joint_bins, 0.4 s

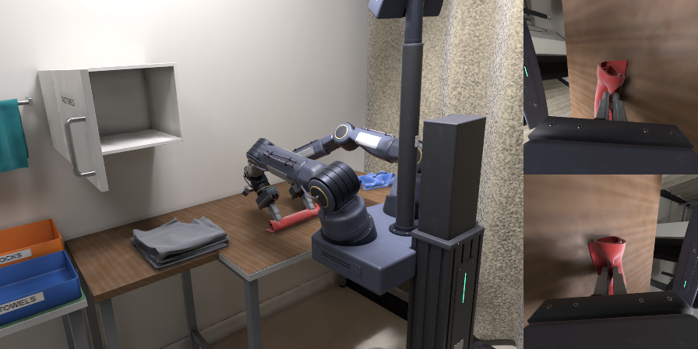R joints -1 85 15 39 -25 103 -70, 512 -101 33, -66 -2 -75, -75 -2 66, 7. L joints -1 84 18 41 -25 101 -65, 506 79 35, -66 -2 -76, 75 2 -66, 5. Torso joints 537. Base. Camera -707 957 665, 80 -53 -28, -57 -82 -6

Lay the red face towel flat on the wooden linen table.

127 117 128 141 126 116 131 52 127 118 128 139 125 116 131 51 128 128 128 128
